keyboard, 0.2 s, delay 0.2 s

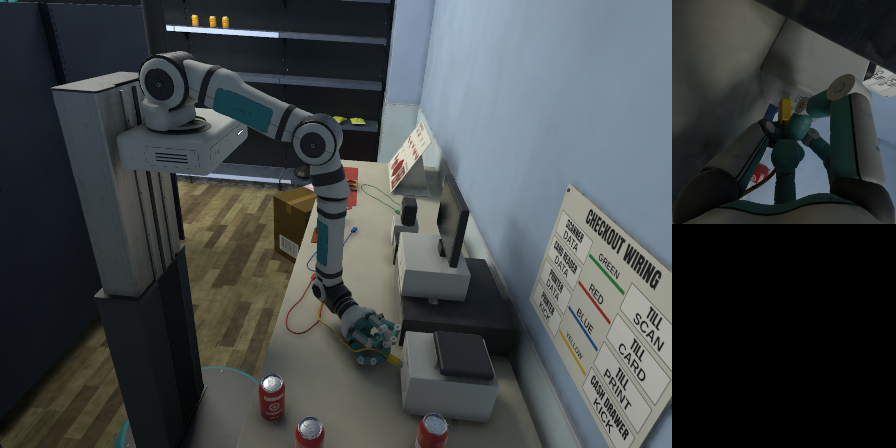R 158 711 700, 57 18 -80, -33 -84 -43, 22, tips 0 23 111, 19 -10 106, 6 8 132, 15 -19 77, -8 -3 132. Base. Camera 760, 2 46 89, 100 -5 0

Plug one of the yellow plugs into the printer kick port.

> a1 f1 j1 x1
